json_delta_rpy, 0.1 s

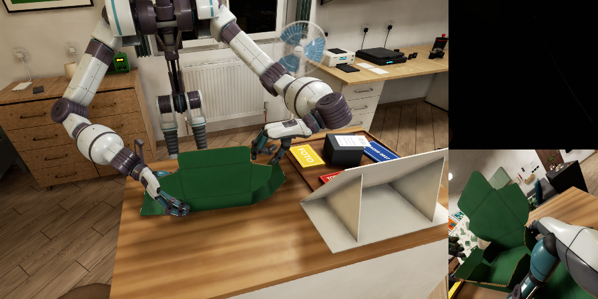R 714 -40 41, 9 93 -35, 99 -12 -6, 119, tips 22 -30 142, 30 147 143, 6 146 144. L 747 226 141, -6 -38 -92, 11 92 -39, 30, tips 21 -23 153, 22 -92 155, 9 -54 93. Base. Camera 1359 -29 640, -80 16 -57, 23 97 -5

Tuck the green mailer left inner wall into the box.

{"left": {"position": {"x": 2.4, "y": 20.2, "z": -3.6}, "rotation": {"roll": -0.4, "pitch": 0.0, "yaw": -0.1}, "grip": 0.26}}
